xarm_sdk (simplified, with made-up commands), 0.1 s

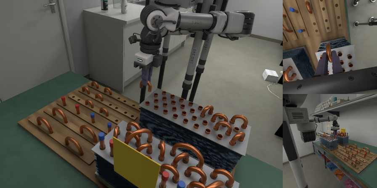R 614 135 234, 0 -1 -100, -100 -1 0, 12. Base. Camera 1113 415 596, -69 -41 -59, -55 83 7
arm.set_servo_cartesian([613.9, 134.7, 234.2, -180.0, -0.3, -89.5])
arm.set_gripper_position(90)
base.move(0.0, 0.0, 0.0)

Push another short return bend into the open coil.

arm.set_servo_cartesian([614.6, 186.7, 242.2, -180.0, -0.1, -89.4])
arm.set_gripper_position(0)
base.move(0.1, 0.0, 0.0)
